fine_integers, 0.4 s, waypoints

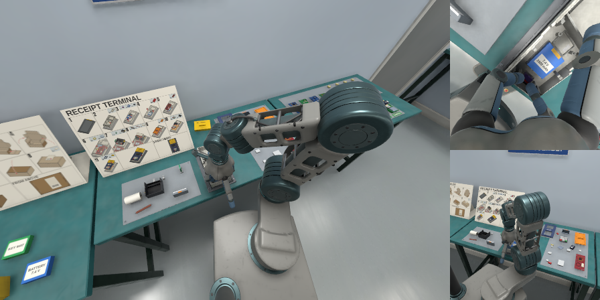R 309 161 36, 3 1 -100, 33 -94 0, 12, tips 0 -15 157, 124 0 138, 0 15 158, -124 0 138. Base. Camera 13 158 637, 59 -4 -81, -6 -100 0
30904,16060,3598,-30907,-5213,-563,1162,0,-1522,15703,12362,0,13842,0,1540,15761,-12358,0,13846,0,0,0

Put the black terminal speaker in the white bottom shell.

31205,15858,5606,-30885,-5364,-551,1542,0,-1798,15806,12396,0,13810,0,1511,15751,-12392,0,13814,1,0,4
